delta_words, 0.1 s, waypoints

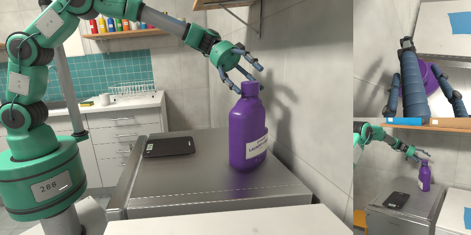R 234 94 607, 32 50 -80, -71 -43 -55, 88. Camera 381, -3 30 95, 100 9 0

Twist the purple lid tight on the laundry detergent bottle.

R right 0 ccw 2
